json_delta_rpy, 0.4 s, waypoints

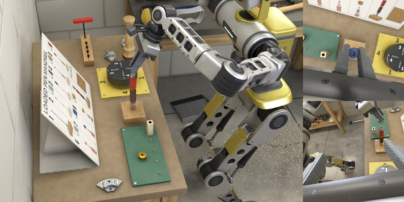R 419 -127 391, -14 83 -54, 99 9 -11, 110. L 503 103 242, 45 -4 -89, -9 -100 0, 16. Base. Camera 819 1247 1146, -24 -71 -66, -96 29 3

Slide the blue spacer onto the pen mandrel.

{"right": {"position": {"x": 0.0, "y": 0.3, "z": 0.1}}, "left": {"position": {"x": -3.5, "y": -23.4, "z": -0.5}, "rotation": {"roll": 0.0, "pitch": 0.0, "yaw": -0.5}, "grip": 0.00}, "base": {"forward": -0.2, "left": 0.0, "turn_left": 0.0}}
